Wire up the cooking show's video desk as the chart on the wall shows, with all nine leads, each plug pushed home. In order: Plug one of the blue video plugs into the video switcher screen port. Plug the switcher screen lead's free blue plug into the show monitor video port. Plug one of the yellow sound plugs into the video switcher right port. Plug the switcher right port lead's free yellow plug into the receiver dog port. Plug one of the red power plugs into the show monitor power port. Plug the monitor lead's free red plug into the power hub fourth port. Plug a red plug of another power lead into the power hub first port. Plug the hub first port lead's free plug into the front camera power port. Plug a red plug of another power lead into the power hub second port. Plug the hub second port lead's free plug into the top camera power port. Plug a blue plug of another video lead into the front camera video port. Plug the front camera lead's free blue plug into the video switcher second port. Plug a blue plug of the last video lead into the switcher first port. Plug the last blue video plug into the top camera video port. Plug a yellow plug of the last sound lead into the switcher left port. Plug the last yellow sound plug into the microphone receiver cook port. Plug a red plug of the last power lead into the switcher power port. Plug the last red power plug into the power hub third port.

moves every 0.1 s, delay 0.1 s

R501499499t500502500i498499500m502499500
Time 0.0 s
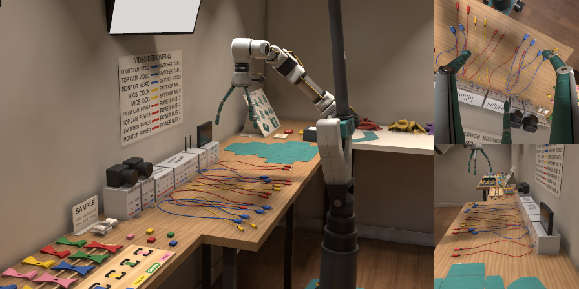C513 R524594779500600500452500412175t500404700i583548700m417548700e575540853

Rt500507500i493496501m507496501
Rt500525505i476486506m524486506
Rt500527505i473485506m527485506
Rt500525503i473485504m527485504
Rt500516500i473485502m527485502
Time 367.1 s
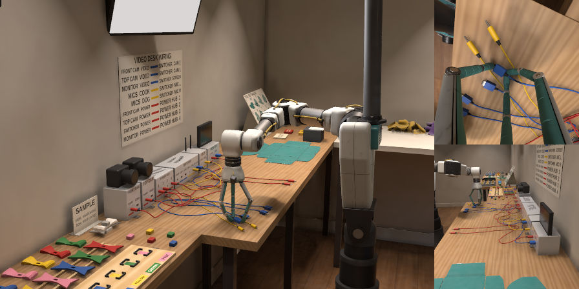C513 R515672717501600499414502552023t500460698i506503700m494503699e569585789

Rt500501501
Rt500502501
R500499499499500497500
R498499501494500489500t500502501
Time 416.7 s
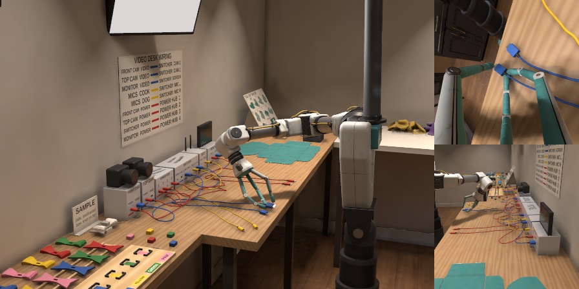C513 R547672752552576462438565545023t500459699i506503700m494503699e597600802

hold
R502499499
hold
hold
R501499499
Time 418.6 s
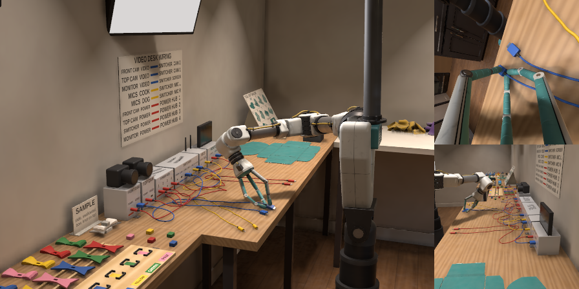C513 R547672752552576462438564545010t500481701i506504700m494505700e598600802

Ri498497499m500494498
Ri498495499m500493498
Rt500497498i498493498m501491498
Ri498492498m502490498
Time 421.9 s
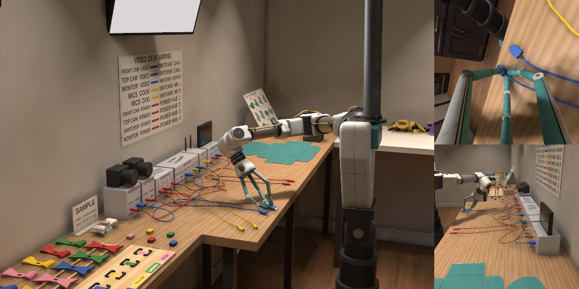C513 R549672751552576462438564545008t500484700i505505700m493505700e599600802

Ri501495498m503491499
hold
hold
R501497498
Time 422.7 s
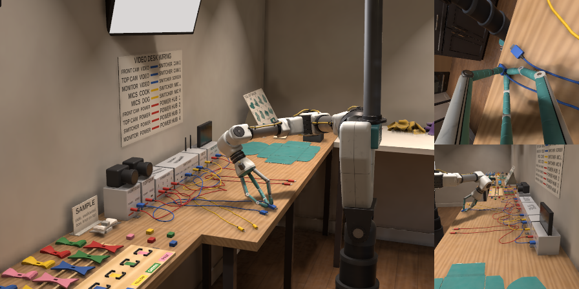C513 R549669751552577463437564544008t500483701i508503699m495503700e599598802

R475459517504447511500e457444487
R472467523503441510500e459433483
R470476528501439507500e464431480
R468482534500438505500e471435478
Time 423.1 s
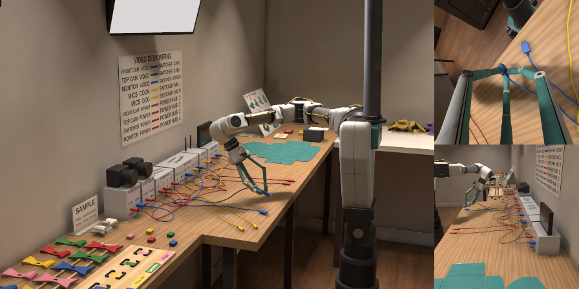C513 R542658758554584494416554508008t500483701i508503699m495503700e586583799

R466487538500437502500e480452482
R464491541501437500500e489474489
R463493543503437499500e498491497
R463496544504437498500e506498503
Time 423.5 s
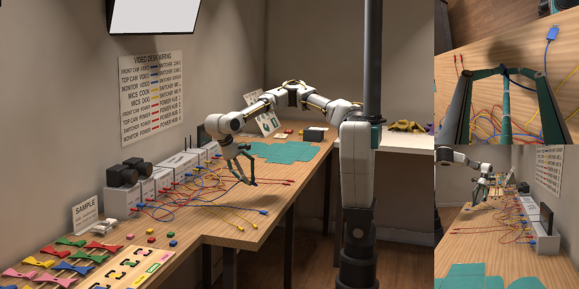C513 R530653772543586528429551452008t500483701i508503699m495503700e578565793

R462498546506437497500e514500508
R462499547508437497500e523508514
R462502547511437498500
R462505548513437500500e546523526
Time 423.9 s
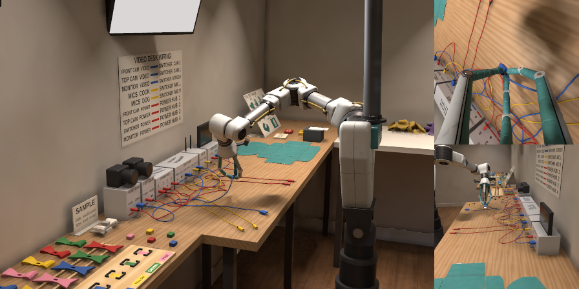C513 R516653789515583554477556420008t500483701i508503699m495503700e581565794

R461507548515438503500
R462509548517439507500e571544529
R461513548518440511500e580551526
R462517548519442515500e582555520
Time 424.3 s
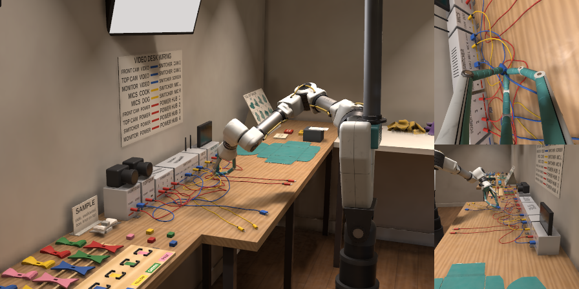C513 R499654806473574561529567432008t500483701i508503699m495503700e597573802

R464520545518449518500e568551511
R467524539516456520500e549546504
R475527529512467517500i497501501m500501500e528538500
R484530519508477512500i494501501m500501499
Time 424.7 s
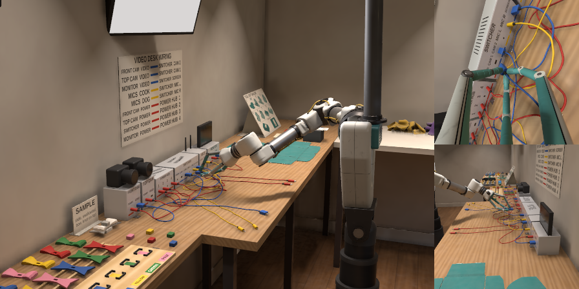C513 R483659820429554545544584469008t500483701i508503699m494503700e618589807

R492524509505487507500i494502501m500501499
R496514504i494499500m501498498
Ri495496498m503496498
Ri499493497m505493497
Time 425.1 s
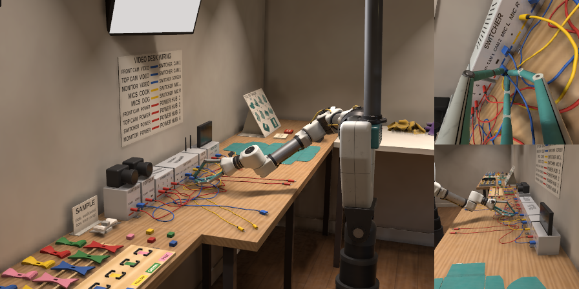C513 R478666824416543533540590485007t500487700i504507701m492506700e621597807

hold
hold
Ri501498500m502499501
Ri502498499
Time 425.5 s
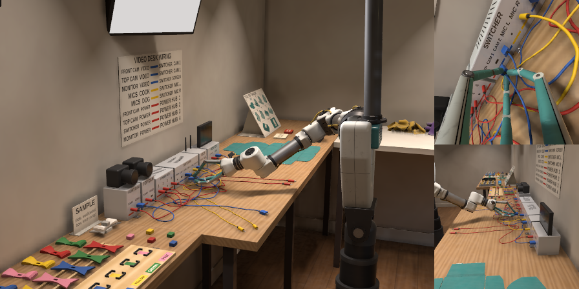C513 R477667824415542533540591485006t500485700i505504700m493504699e621598807

R500497498i502497499m503498501
Ri501495499m504496500
Ri499494499m504494498
Ri497494499m502493498
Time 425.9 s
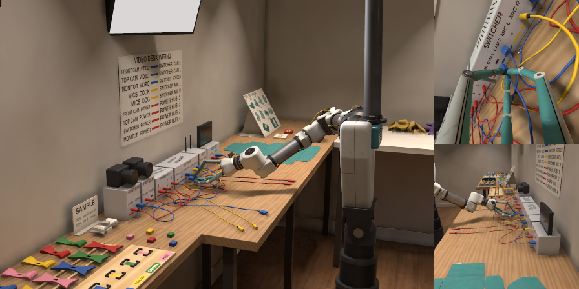C513 R477666824415542533539591485007t500486700i508504700m495505701e620598807

hold
hold
R495496501497499500500
R491495504494498499500
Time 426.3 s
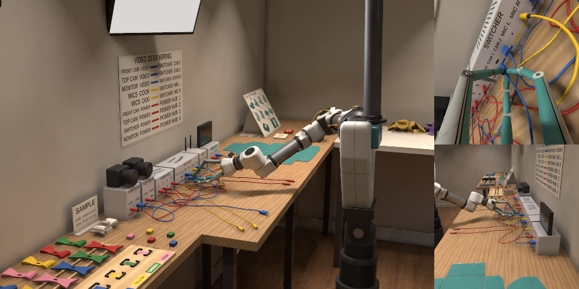C513 R477666824415542533539591485007t500485700i507502700m495504701e620597807

R489493506492497499500
R490494505493498499500
R493494503495498499500
R495496502497499499500
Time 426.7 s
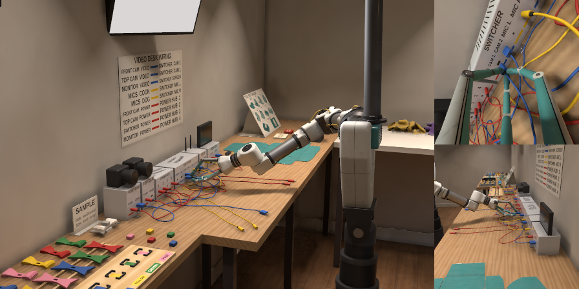C513 R474666826415545527541589479007t500485700i507502700m495503701e619597807

hold
hold
hold
hold
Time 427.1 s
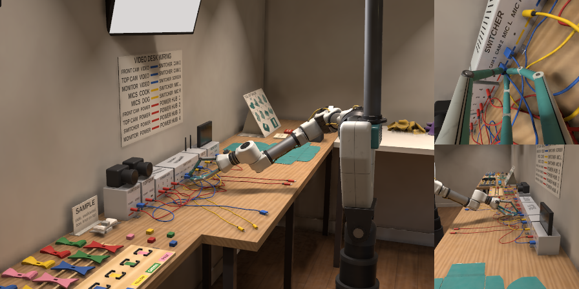C513 R473665826415547525542588477007t500485700i507502700m495503701e618596807

R500499497500504502500
R499501495500507504500
R497502495
R496501496500504503500
R496500497
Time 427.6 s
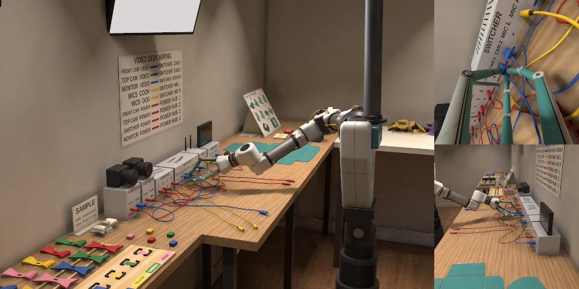C513 R472666826416545530538589475007t500485700i507502700m495503701e617598806

R496500498
R497499499
R498498500
R499497500501500502500
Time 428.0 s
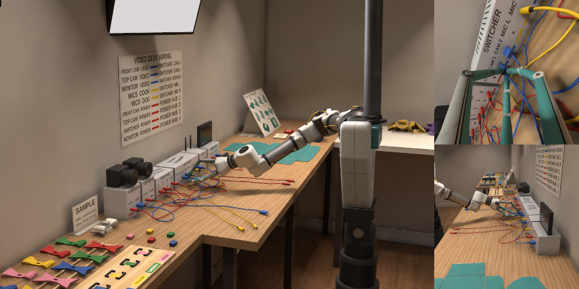C513 R471666826415543531537589474007t500485700i507502700m495503701e616599806

R500497500503500505500
R500499499504500508500
R501500499505499511500i497502499m498500499
R501500499505499513500i496502499m496501499
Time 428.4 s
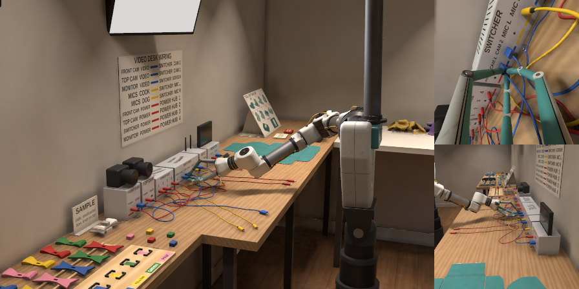C513 R471666826414540532533591476007t500485700i507502700m495504701e616601806

R501501499505499513500i495501498m495500499
R501501499504499510500i496498498m498497499
Ri498494498m501495498
Ri500491498m505493498
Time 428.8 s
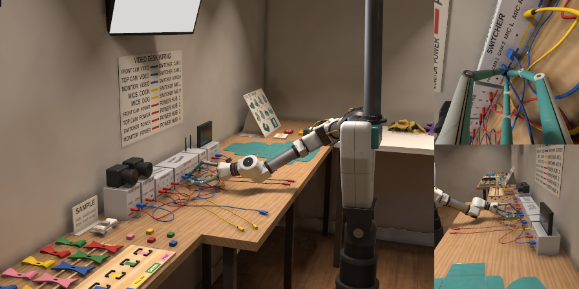C513 R471666826409526533521596482008t500487700i504507699m491505700e618609804

hold
hold
Ri502498502m505500501
Ri502497502m506500501
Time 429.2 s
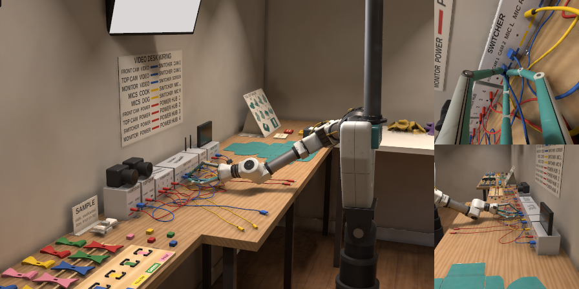C513 R471666826409524533519597482007t500485700i505504699m492503699e619610804

Rt500504499i492492496m510495496
Rt500503499i490491494m508493495
Rm505494496
Rt500505498i492493496m507496497
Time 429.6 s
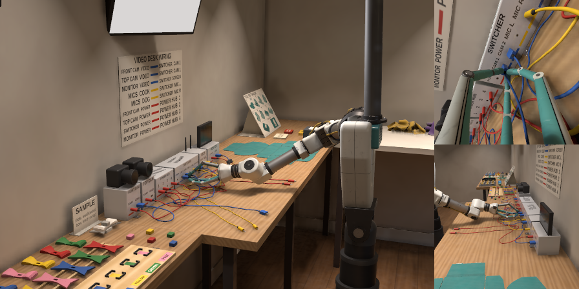C513 R471666826409524533519597482005t500485700i506503699m496504699e619610804

Rt500507497m508496497
Rt500509497
hold
hold
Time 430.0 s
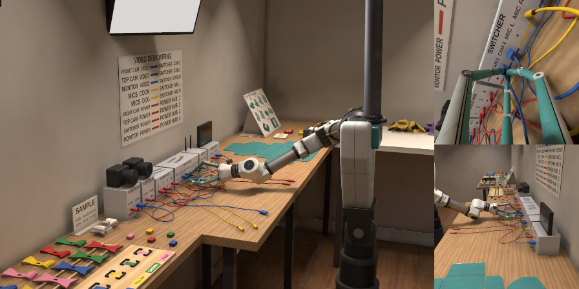C513 R471666826409524533519597482004t500486699i505503699m496504699e619610804

hold
hold
R499499499t500499502
R499501499t500496503
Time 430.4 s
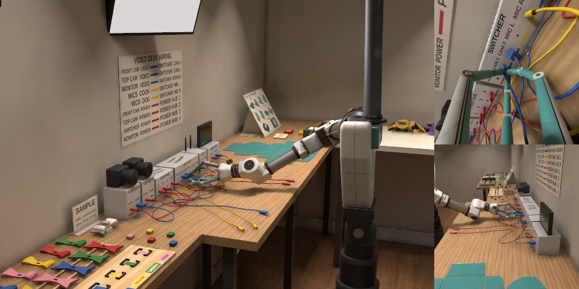C513 R471666826408524533519597482003t500488698i505503699m496504699e619610804

R497501500t500496503
R495500501t500497502
R493499501t500498502
R492499501t500499501
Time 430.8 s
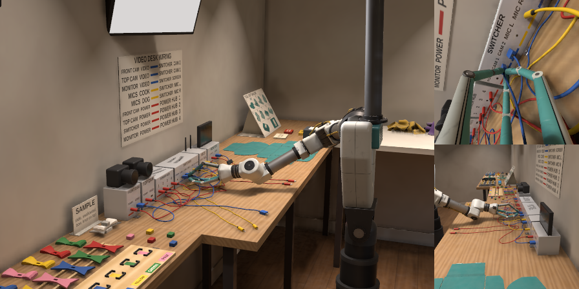C513 R471666826408523533518597483003t500486701i505499699m497501699e618611804

Rt500499500
Rt500499499
Rt500499498
R494499500t500500498
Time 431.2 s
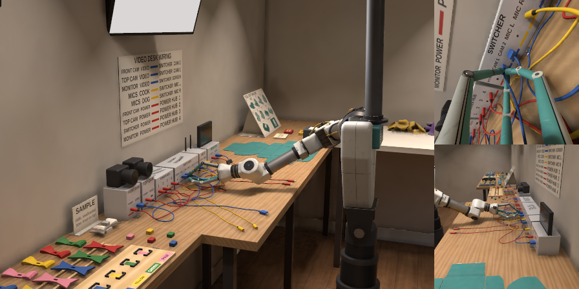C513 R471666827408523533518597483002t500486700i505499698m498502698e618611803

Rt500501499
Rt500503501
Rt500504502
Rt500504503
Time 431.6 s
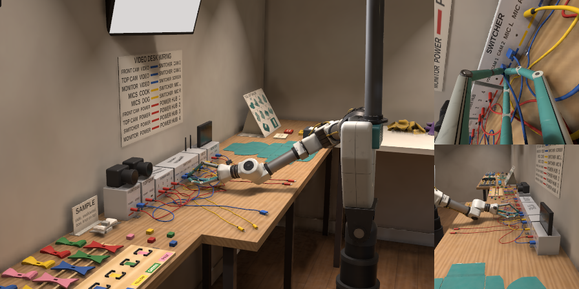C513 R470667827409524533519597483002t500486698i505498698m497501698e618611803

R494500501t500503503
R493501502t500501503
R491502502t500498501
R492500502t500497499
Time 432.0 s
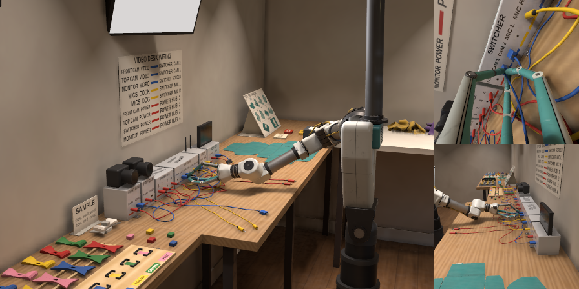C513 R470666827408523533518597483001t500489701i505501699m498504699e617611803

R491499502t500495498m506495497
R490498502t500493498
R489497503t500493499
Rt500494501
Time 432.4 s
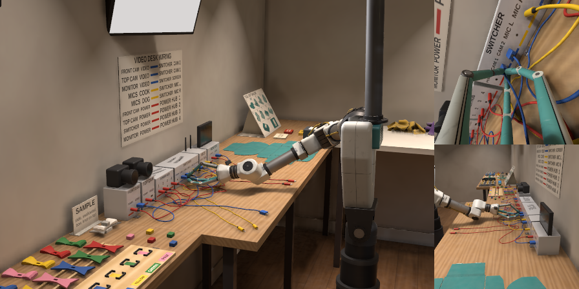C513 R469667827408524533519597483002t500487698i505499698m498503699e617612803

Rt500495504
R491495501t500501505
R493496501t500506504
R494498500t500506504
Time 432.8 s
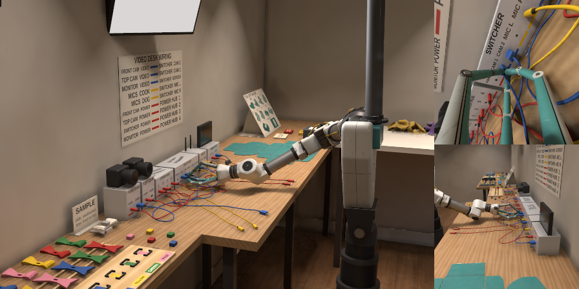C513 R469667827409524533519597483002t500488698i505500697m497504699e616612803

R496500499
R496501499
hold
hold
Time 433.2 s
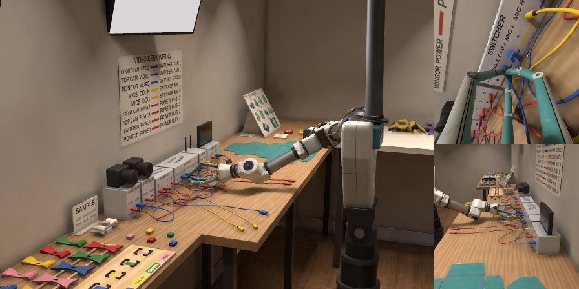C513 R470666827408523533518597483001t500491701i505501699m499506699e617612803

hold
Rt500486500i513508500m487508500
Rt500489498i510506498m489506498
Rt500491497i511507498m489506498
Rt500485500i507505501m493504501
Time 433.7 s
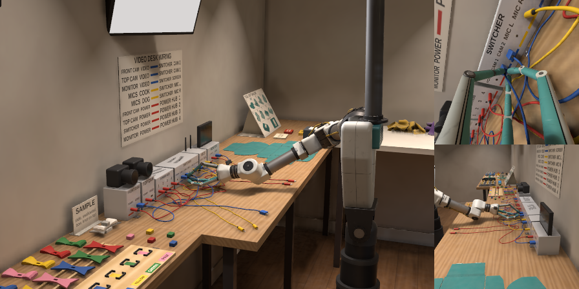C513 R470667827408523533519597483014t500487699i512504697m491511698e617612803

Rt500477503i504503502m498502502
Rt500476502i502502502m499499502
Ri500502502m499497501
Rt500495500m498497501
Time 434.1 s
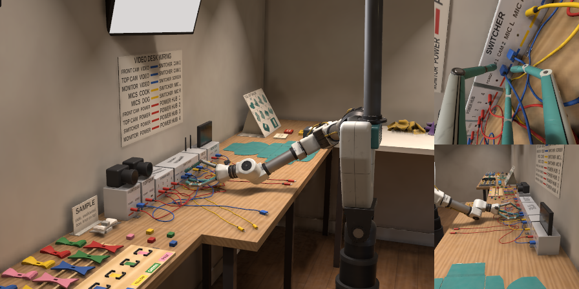C513 R468667827409524533519597483037t500463700i517507698m486513699e616612803

R501498498t500502499m498498500
hold
hold
Ri501502500m499500500
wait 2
R505488495499502497500
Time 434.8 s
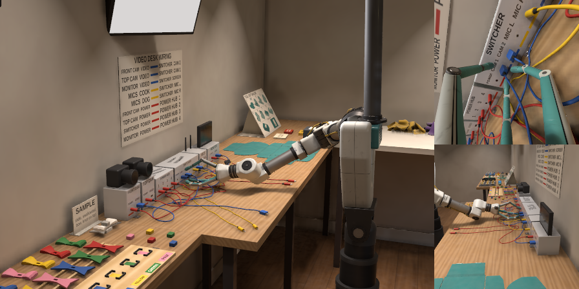C513 R469667828409524533519597483039t500459699i516508699m483510699e617612803

R510479492497504493500
R514472489495509489500e505464509
R516473487493513486500e500458509
R516478486492516483500
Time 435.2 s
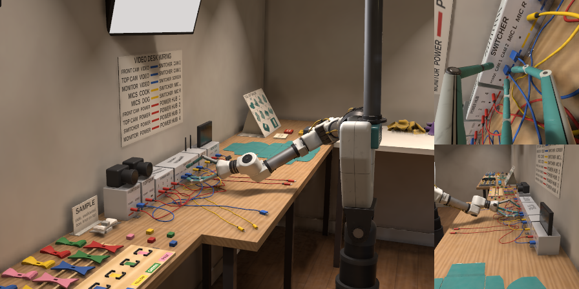C513 R471662826411530535523595479041t500459699i517510699m483510699e619606805

R517482486491517482500
R518482483489521481500
R521480475484530478500
R525480465479539476500
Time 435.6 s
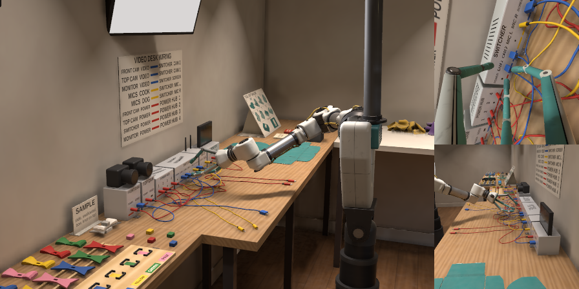C513 R477656823426548547534587465041t500459699i517510699m483510699e615594807

R529482456475547477500
R532485451474551480500e432475481
R533488448475555485500e436476478
R533490447476557490500e447482479
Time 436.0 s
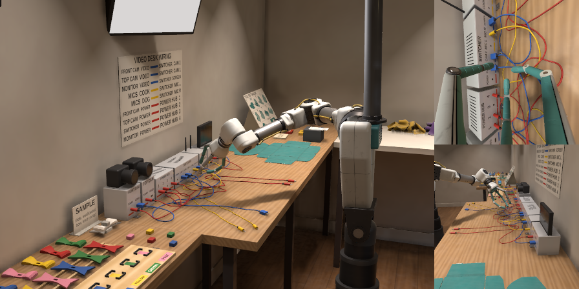C513 R488653813465575556528566430041t500459699i517510699m483510699e598586803

R534493447478558495500e459490482
R535495447479559499500e475497488
R536498448481559503500e488494494
R537501448483560505500e501491500
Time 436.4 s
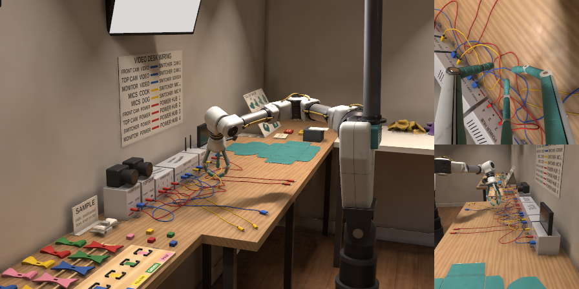C513 R501652795504590544481544412041t500459699i517510699m483510699e584581798

R537503448485560507500
R538503448487560509500
R539505447490560510500
R540506448493560511500e536507515
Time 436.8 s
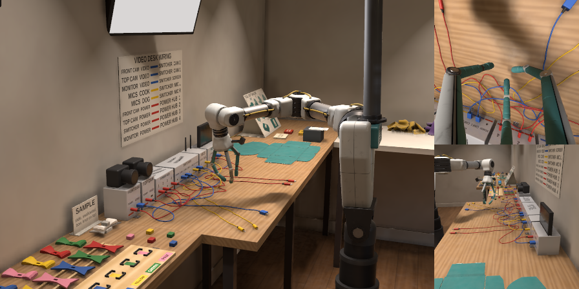C513 R514653777518597519426526438041t500459699i517510699m483510699e586579799

R541508449495560511500e538506514
R540509449497560511500e539506513
R540511450498561510500e535512510
R539514451500560509500
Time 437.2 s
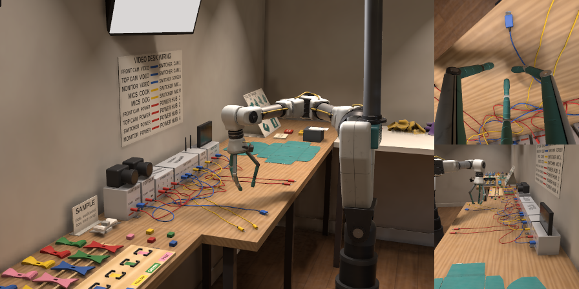C513 R526656760512599503401512496041t500459699i517510699m483510699e598581803

R536518455501556507500
R530521461501549506500
R522523471501536504500
R514521482500523502500
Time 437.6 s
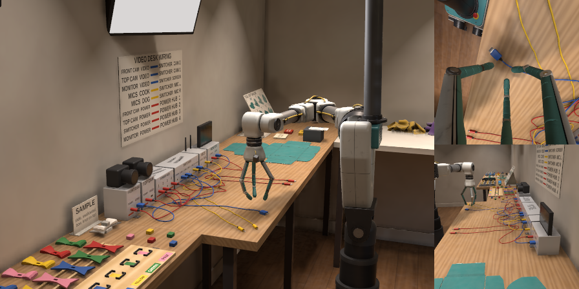C513 R538662745502600499417502556041t500459699i517510699m483510699e605586805

R507514490500512501500
R503507495
R501502498500502500500
hold
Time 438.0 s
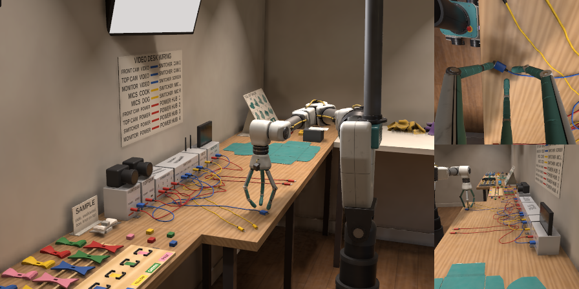C513 R541667741500600499430501572041t500459699i517510699m483510699e605589805

R501499499
hold
hold
hold
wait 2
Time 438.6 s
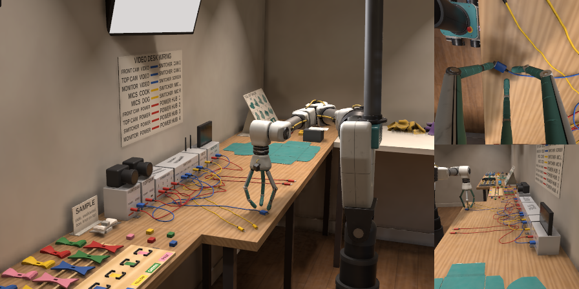C513 R541668741501600499430501572041t500459699i517510699m483510699e605589805

R499504500
R498507500
R499510500
R499509500
R501507499
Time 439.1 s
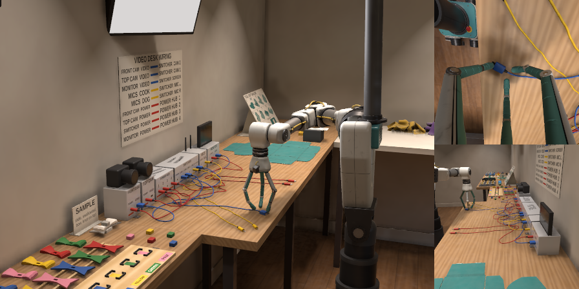C513 R541670741501600499430501572041t500459699i517510699m483510699e605590805

R501504498
R502503497t500501500
hold
R501502498t500502501
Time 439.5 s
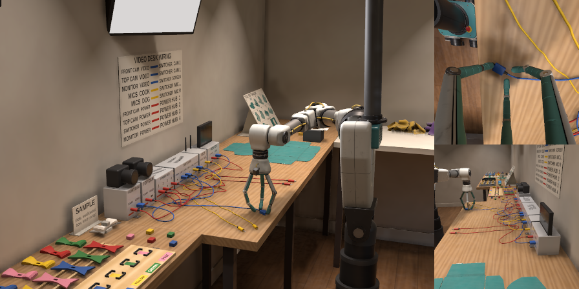C513 R541672741501600499430501572041t500459699i517510699m483510699e605591805

Rt500503501
Rt500503501
Rt500504500
hold
